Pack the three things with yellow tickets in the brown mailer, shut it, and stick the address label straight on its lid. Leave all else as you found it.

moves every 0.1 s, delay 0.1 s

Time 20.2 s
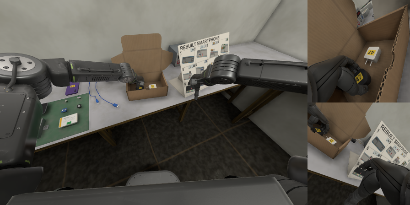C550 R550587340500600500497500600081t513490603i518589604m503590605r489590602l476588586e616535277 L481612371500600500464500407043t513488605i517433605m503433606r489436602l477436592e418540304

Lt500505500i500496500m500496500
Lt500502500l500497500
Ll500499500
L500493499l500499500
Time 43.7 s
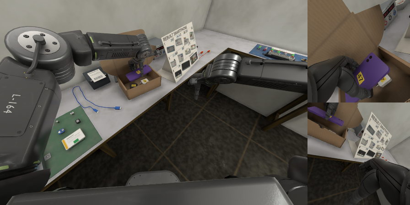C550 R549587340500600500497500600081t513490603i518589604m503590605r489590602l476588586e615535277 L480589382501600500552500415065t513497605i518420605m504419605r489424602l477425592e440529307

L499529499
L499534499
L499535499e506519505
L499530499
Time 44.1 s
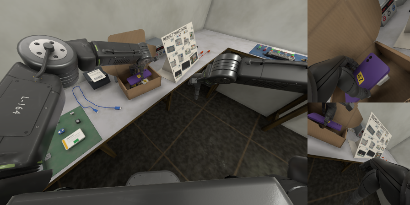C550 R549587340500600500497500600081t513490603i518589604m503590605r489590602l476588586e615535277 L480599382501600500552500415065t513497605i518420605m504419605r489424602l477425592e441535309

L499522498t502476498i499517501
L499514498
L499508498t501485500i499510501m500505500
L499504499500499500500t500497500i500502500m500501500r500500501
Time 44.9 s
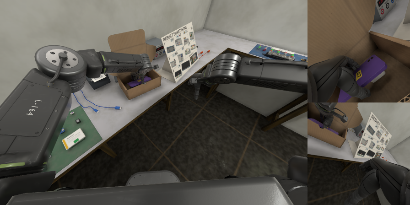C550 R549587340500600499497501600081t513490603i518589604m503590605r489590602l476588586e615535277 L480607382500600500553500415068t513498605i518418606m504418605r489423603l477425591e442539309

Lt500509499i500494499m500493500r500492500l499491496
Lm500493500r500492500
Li500496499l499494497
Li499500500m499498500
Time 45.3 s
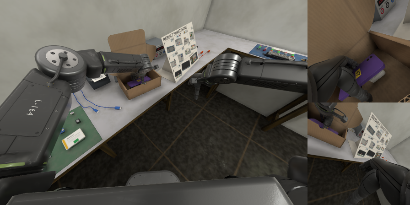C550 R549587340500600500497500600081t513490603i518589604m503590605r489590602l476588586e615535277 L480607382500600500553500415081t513507604i518411604m504410605r489414603l477418589e442538309

R496499499t500504501i500496501m500496500r500496500l500497502 L499497499i500501500
R489499499t500510501i500490501m500490500r500490500l500493504 L499490499i500503501
R477499501500499500500t500510501i500487501m500488500r500488500l500491504 L499480498m500502500
R462499503500497502500t500512500i500488500m500488500r500488500l501490504 L498467498
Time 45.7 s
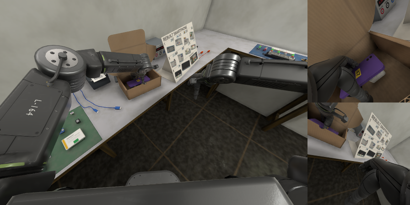C550 R548587340500600500497500600073t513497605i518581606m503583605r490583602l476583588e613534280 L480606382500600500553500415081t513507604i518413605m503409605r489413603l477417588e441537309

R449498506499495504500t500511500i500489500m500488500r500488500l501491502 L496456495t500493500i500506500m500506500r500503499l500505502e494474494
R440497509498491506500t500511500i500489500m500488500r500488500l500489501 L492451488t500488500i500511500m500510500r500509499l500510503
R435495512498488508500t500512500i500489500m500488500r500488500l500488500e461492535 L486449479t500487500i500511500m500512500r500511500l500512503
R433495515497486509500t500504500i500499500m500499500r500495500l500494500e461495533 L478451469t500487500i500511500m500512500r500512500l500512501e469458480
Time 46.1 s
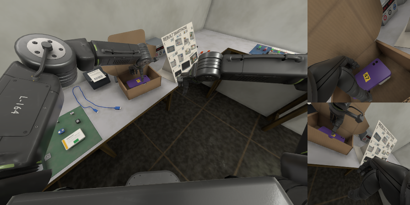C550 R531587343496600498490502599044t513510605i518566606m503567605r490567602l477569592e603531291 L479592380500600500553500415066t513499604i518423605m503417605r489420602l477426592e437527306

R433494517497485510500t500499500i500498500m500499500e460499531 L470453461t500487500i500512500m500512500r500512500e463455473
R434496519497484511500t500502500i500497500m500497500r500498500l500498500e460505529 L465456457t500488500i500511500m500512500r500512500l500504498e463451466
R434498520498484512500t500504500m500495500e459509527 L462458456t500490500i500511500m500512500r500512500l499505499e462457463
R435501520498484512500t500505500 L463459458t500498500i500505500m500512500r500505500l500502499e462465462
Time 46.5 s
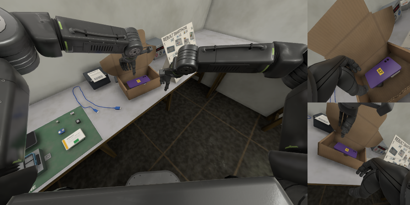C550 R509585349486599492472504596036t513514605i518562606m503563605r490563602l477564591e590532301 L469577368501600501553500415037t513484604i518436606m503433605r489435602l477437592e424512296

R436504519498484511500t500506499i500496499 L466464462t500498500i500504500m500505500r500505500l500503500e466474464
R438508518498485511500t500502500i500500499 L473472470t500501500m501500500e476478469
R445510515498486510500i500501500 L481480479t500493499i500505499m500500499e487482477
R457510511499489508500 L490489488t500498500i500501500m500502500e495489487
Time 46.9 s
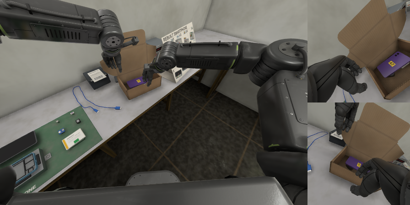C550 R488587356476596485455502589029t513519604i518559605m503561605r490561602l477563591e575537309 L459565357501600501553500415028t513481604i518442605m504439605r489441602l477440592e415503285

R472508507499493506500 Lt500494499i500504499
R485504504 Lt500501500i500499500m500500501
Lm500501500
Lt500502501
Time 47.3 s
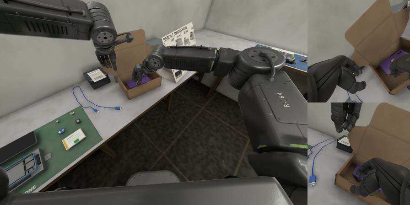C550 R478589358471594482448501585030t513518605i518561605m503561605r490561602l477563591e569541311 L457564355500600500553500415022t513477604i518444605m503441605r489442602l477440592e414502284

hold
R501500499
hold
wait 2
R501499498
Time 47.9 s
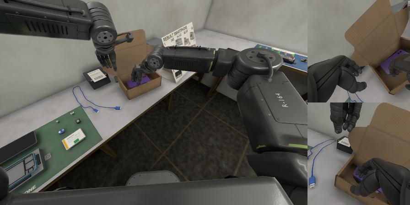C550 R478590359471594482448500585030t513518605i518561605m503561605r490561602l477563591e569541311 L457564355500600500553500415024t513479605i518443605m503442605r489442602l477440592e414502284

hold
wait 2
R501502499t500502500i500498500m500498500r500498500l500498500
R501506498t500506500i500495500m500495500r500495500l500494500
R501513498i500495500m500495500r500495500
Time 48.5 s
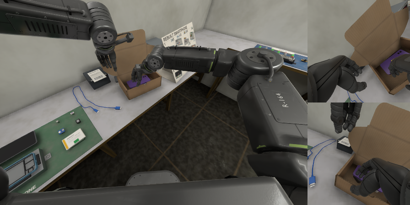C550 R478590359471594482448500585026t513520605i518559605m503559605r490559602l477560591e570541311 L457564355500600500553500415024t513479605i518443605m503442605r489442602l477440592e414502284

R500518498t500503499i500498499m500499499r500496500
R500522498t501510498i500495499m500497499
R500522499t500503499i500498500m500499500
R501519498t501510497i500494499m500496499
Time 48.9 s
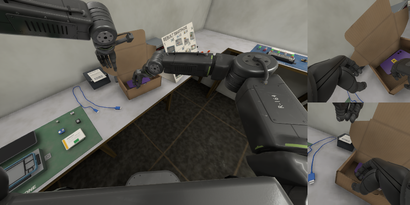C550 R478597358471594482448500585013t513528603i518554605m503555605r490555602l477557591e569545312 L457564355500600500553500415024t513479605i518443605m503442605r489442602l477440592e414502284

R501513498t499496501i500501500m500500501
R501507498i500502501
R500503499i500503501m500501501
hold
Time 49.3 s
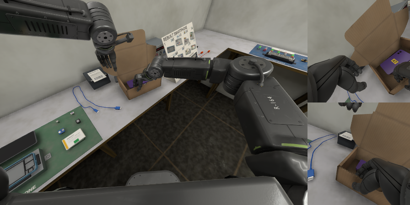C550 R478601358471594482448500585017t513525604i518555605m503555606r490555602l477557591e569547312 L457564355500600500553500415024t513479605i518443605m503442605r489442602l477440592e414502284

Rt500502500i500497500m500497500r500497500l500498500
Rt500505500i500495500m500494500r500495500l500495500
Ri500495500r500495500
Rt500504500i500494500m500494500r500494500l500495500
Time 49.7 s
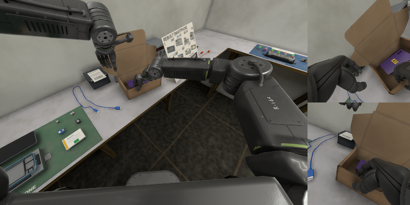C550 R478601358471594482448500585009t513529604i518550605m503550606r490551602l477553591e569547312 L457564355500600500553500415024t513479605i518443605m503442605r489442602l477440592e414502284

Rt500504500i500494500m500494500r500494500l500496500
Rt500504500i500494500m500494500r500494500l500495500
Rt500504500i500495499m500495499r500495500l500495500
Rt500503499i500497499m500498499r500494500l500493500
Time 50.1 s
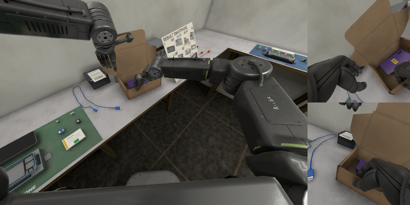C550 R478601358471594482448500585001t513531605i518545606m503545606r489545603l477547592e569547312 L457564355500600500553500415024t513479605i518443605m503442605r489442602l477440592e414502284

Rt501512495i499494497m500497497r500497499l500493500
Rt503520491i499491496m500495497r501496498
Rt503522489i499490495r501495498l501499500
R499499497500502500500t503522490m501495498r501496498l502498499
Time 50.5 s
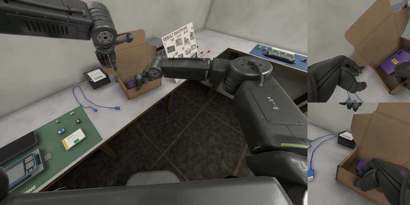C550 R478601358471594482447500585000t513533604i517543605m503543605r489543603l476543592e569547312 L457564355500600500553500415024t513479605i518443605m503442605r489442602l477440592e414502284

R496499495500503500500
R492499490500506500500
R488499486501509500500
R484499483501512501500e487492502
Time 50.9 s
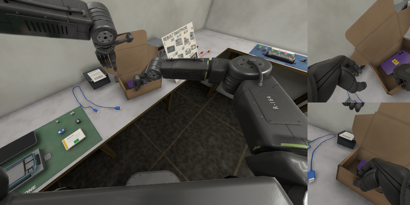C550 R476601356470594484452500588000t513533604i517543605m504543605r490543602l477542592e568546312 L457564355500600500553500415024t513479605i518443605m503442605r489442602l477440592e414502284

R482499482500513501500
R481499481500514500500
R480499481500514500500
R480499481500514500500
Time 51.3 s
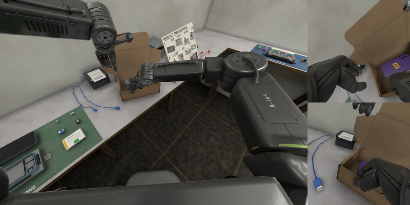C550 R469601351468594489466500594000t513533604i517544605m504543605r490542602l477541592e563544313 L457564355500600500553500415024t513479605i518443605m503442605r489442602l477440592e414502284

R480499481500514500500t502520491l499500500
R481499481500514500500
R482499483500513500500
R486499487500510500500l501499500
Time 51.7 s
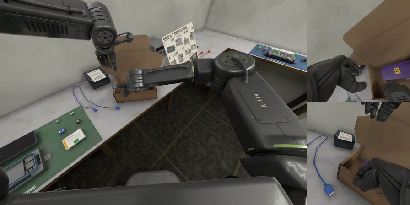C550 R462601345467594494482500598000t513533604i517544605m504543605r490542602l476542592e555545314 L457564355500600500553500415024t513479605i518443605m503442605r489442602l477440592e414502284

R490499490500507500500t501515494i500492497m500496498r500498499
Rt500505498i500497499m500499499r500499500l501500500
R498499496t500499500i500501500m500501500r500501500l499501500
R500499498t500499500m500501500r500501500l499502500
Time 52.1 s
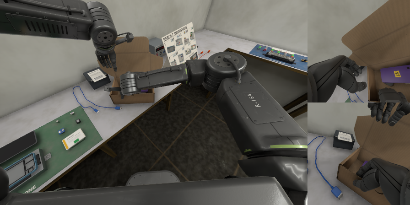C550 R460601343467594496488500599000t513532604i517545605m504544605r489543603l476542592e552545314 L457564355500600500553500415024t513479605i518443605m503442605r489442602l477440592e415502284

Rt500499500i500502500m500502500r500502500l499503500
Rt500498500i500502500m500503500r500503500l500503500
Rt500494500i500506500m500507500r500507500l500507500
Rt500493500i500508500m500508500r500510500l500512500
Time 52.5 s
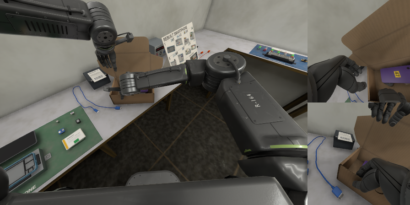C550 R460601343467594496488500599006t513529604i517548605m504548605r489547603l476546592e552545314 L457564355500600500553500415024t513479605i518443605m503442605r489442602l477440592e414502284

Rt500495500l500510500
hold
R501498499t500498500i500502500m500503500r500503500l501504500
R501495499t500494500i500506500m500507500r500507500l501507500
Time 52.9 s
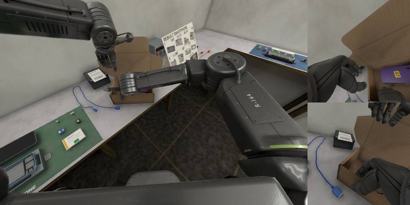C550 R460601343467594496488500599018t513524604i517555605m504554605r489555603l476556592e552545314 L457564355500600500553500415024t513479605i518443605m503442605r489442602l477440592e414502284

R501489499i500506500
R503480499e503488499
R507472498501500501500t500501500i500499500m500498500r500498500l500499500e509481498
R517466497502500501500
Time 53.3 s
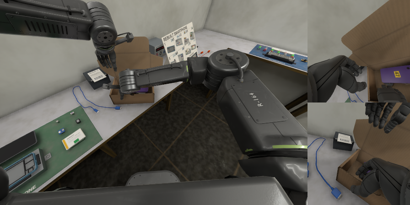C550 R460595343466594496488499599028t513519604i517560605m504560605r489561603l477562592e553541314 L457564355500600500553500415024t513479605i518443605m503442605r489442602l477440592e415502284

R529463496504500501500l500498500 L501499498500501500500
R540461496505500501500 L502502497501502499500
R548460497506500502500 L503506496502504496500
R551458500507500502500e553480485 L505513493503506493500
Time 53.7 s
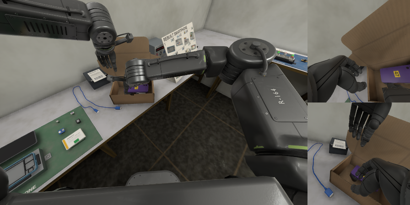C550 R472583342465594502488494599024t513521604i517558605m504557605r489558603l477560592e565534311 L457565354502600500551499414024t513479605i518443605m503442605r489442602l477440592e413502283

R550455504508500501500e551479482 L506519491504509489500
R545452509508500501500e545480480 L507524489505511487500e470522496
R540449513507500501500e539482480 L507527488505512485500e464531496
R533447519507500502500e530484482 L508529487506513484500e464536495
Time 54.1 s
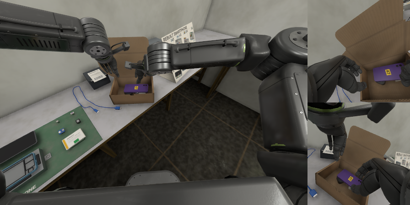C550 R487567345463592510488485598024t513521604i517558605m504557605r489558603l477560592e581528305 L460572352516599504541497409024t513479605i518443605m503442605r489442602l477440592e404509282

R526446525507500502500e521485485 L509530487506514483500e464540494
R518446531508500502500e510486490 L509530487506514483500e466543493
R509447535508500502500e499487495 L508530487506513483500
R499451539508500502500e487488501 L507528488506512484500
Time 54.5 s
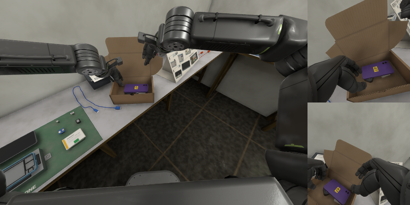C550 R494549355461590518489476596024t513521604i517558605m504557605r489558603l477560592e586522300 L463582348535593506525497403024t513479605i518443605m503442605r489442602l477440592e392522280

R489456542508500502500 L507526488506512485500
R479464544507500501500 L506521490504510488500
R470473545507500501500 L505515492503507492500
R463486542 L503508495502504495500
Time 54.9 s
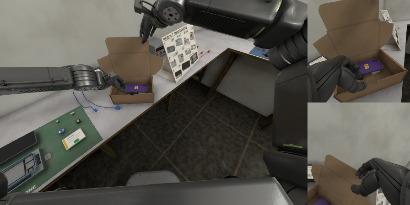C550 R489536370460588524488469594024t513521604i517558605m504557605r489558603l477560592e576519304 L466589344549587506513499401024t513479605i518443605m503442605r489442602l477440592e387531278

R460496537504500501500
R465503527
R473506518
R485505509
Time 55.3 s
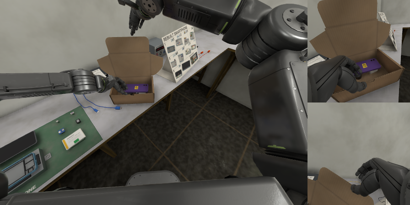C550 R477536381460588526488466593024t513521604i517558605m504557605r489558603l477560592e561521308 L466590344552585506511500401024t513479605i518443605m503442605r489442602l477440592e386533277

L501499499
hold
R500500499
hold
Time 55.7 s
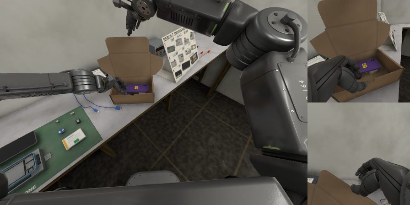C550 R475536382460587527489466593024t513521604i517558605m504557605r489558603l477560592e559522308 L466590344552586506511500401024t513479605i518443605m503442605r489442602l477440592e386533277

hold
R503500498500502500500e500497499 L501500499500502500500
R506500496500504500500t500501500i500498500m500498500r500496500l500497500e503495498 L501500499500504500500t500496500i500502500m500503500r500503500l500503500
R509503495500505501500t500503500i500496500m500496500l500496500 L501502498500505500500t500496499i500501500m500501500r500504500l500504500
R510507494501506501500 L501506498500506500500t501489497i500504499m500502499
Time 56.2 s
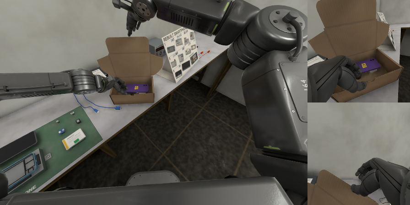C550 R476537381460587528492466594021t513522604i517556605m504556605r489555603l477558592e560521308 L466591344552585504508500400020t513476605i518444605m503444605r489444602l477443592e386533277

R508512496501505500500t500501500i500499500m499500500 L501511498t500499500i500501500m500501500
R506516497t500508498i500496499m500498499 L501515499t500494499i500503500m500502500
R503518498t499500500i500499500m500499500 L501516499t501488496i500506498m500504499
R502518498t500507498i500496499m500497499 L501516499500501501500t500502500i500499500m500500501
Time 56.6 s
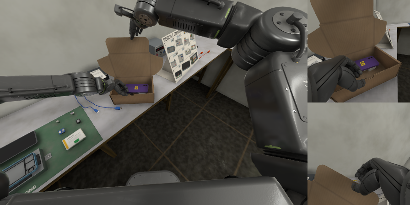C550 R478542381462587531496465594013t513527603i517552605m503553605r489554603l477556592e562522308 L466595344552585502504500400008t513468603i518448604m503446605r489446602l477444592e386535277

R501514499t500498501i500501500m500501500 L501513499t499508502i500498501m500500501
R501511499t501504500i500498500m500499500 L501510499t499511503
Rt501510497i500495498m500498499 L501505499t499505502
Rt500497501i500502501m500501501 Lt500501500
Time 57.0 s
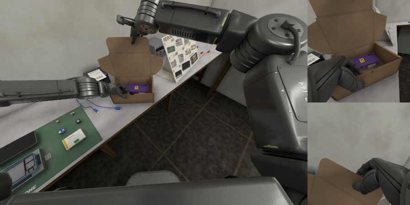C550 R478546381462587531496465594007t513531603i517550604m503552604r489554603l477556592e563524309 L466599343551586501503500400018t512476605i518446605m503446606r489446602l477444592e386537278

hold
Rt499496502i500502501m500499501r500496500l500497500 Lt500495500i500503500m500504500r500503500l500503500
Rt500503501i500495500m500495500r500494500l500494500 Lt500495500i500505500m500506500r500505500l500505500
Rr500494500 Lt500495500i500505500m500506500r500505500l500505500
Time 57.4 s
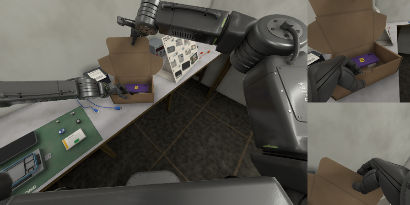C550 R478547381462587531496465594011t513528605i517551605m503551605r489551603l477553592e563524309 L466599343551586501503500400011t513472605i518449605m503449606r489448602l477447592e386537278

Rt500505500i500495500m500495500r500494499l500494500 Lt500495500i500505500m500506500r500505500l500505500
Rt500506500i500495500m500495500r500494499l500494500 Lt500495500i500505500m500506500r500505500l500505500
Rt500505500i500495500m500495500r500495500l500494500 Lt500495500i500506500m500501499r500505500l500506500
Rt500502499i500498499m500500499r500496500l500495500 Lt500495500i500506500m500500499r500505500
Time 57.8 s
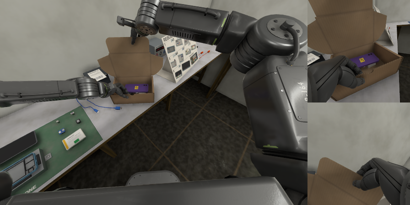C550 R478546381462587531496465594001t513532605i518547606m503545606r489544602l476546592e563524309 L466599343551586501503500400001t513468605i518454606m503454606r489454603l477453592e386537278

Rt501510496i500495498m500499499 Lt501492497i500504498m500504498l500505500
Rt502519492i499491496m500497498r501497499l501498499 Lt502484493i499508496m500507498r501503498
Rt502523489i499489495m500495498r501497498l501498499 Lt503477488i499510494m501508497r501505498l501502499
Rr501496498 Lm501505498r501503498l501502499
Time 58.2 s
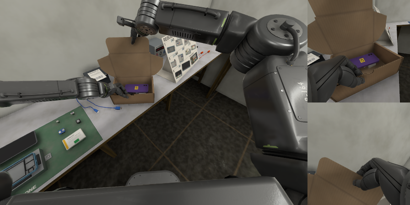C550 R478547381462587531496465594000t513534604i517545605m503544605r490543602l476544592e563524309 L466599343551586501503500400000t513467605i517457606m503456605r490456602l476457592e386537278

R502500496503501501500t502522490i500488495m501495498 Lt503475489i499511495m501507498r500502499
R502501493506501501500 Lm500507497r500503499
R502503487512501501500e510500498 Lm500508497r500502499
R502505483517500501500l501498499
